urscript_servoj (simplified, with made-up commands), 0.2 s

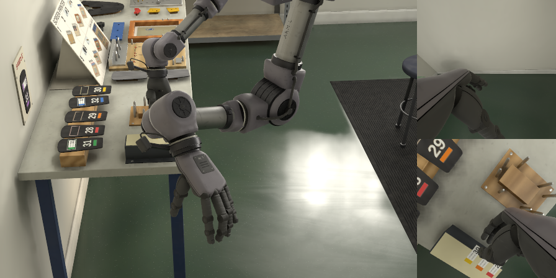R joints -46 27 109 41 -50 119, 165 -318 69, 43 72 -54, -28 -46 -84, 15, tips 15 32 124, 22 62 125, 5 62 125, -11 40 66, -27 38 60. L joints 11 -2 94 -43 -98 96, 463 377 257, 19 7 -98, 18 -98 -4, 96, tips 15 12 123, 26 -105 124, 5 -106 125, -16 -106 122, -40 -102 103. Torso joints 666. Base. Camera 980 1209 1040, -47 -71 -52, -83 56 -1
right: servoj([-0.8010, 0.4629, 1.9092, 0.7174, -0.8741, 2.0773])
right: rq_move(216)
right: set_thumb([0.015, 0.032, 0.124])
right: set_index([0.022, 0.062, 0.125])
right: set_middle([0.005, 0.062, 0.125])
right: set_ring([-0.011, 0.040, 0.066])
right: set_little([-0.027, 0.038, 0.060])
left: servoj([0.1833, -0.0331, 1.6358, -0.7471, -1.7095, 1.6684])
left: rq_move(0)
left: set_thumb([0.015, 0.012, 0.123])
left: set_index([0.026, -0.105, 0.124])
left: set_middle([0.005, -0.106, 0.125])
left: set_ring([-0.016, -0.106, 0.122])
left: set_little([-0.040, -0.102, 0.103])
set_torso([0.666])
set_base([0.000, 0.000, 0.0000])

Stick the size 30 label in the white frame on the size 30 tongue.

right: servoj([-0.7538, 0.4183, 1.8525, 0.7511, -0.8707, 2.0068])
right: set_ring([-0.011, 0.040, 0.065])
right: set_little([-0.027, 0.038, 0.059])
set_base([0.000, 0.000, -0.0005])
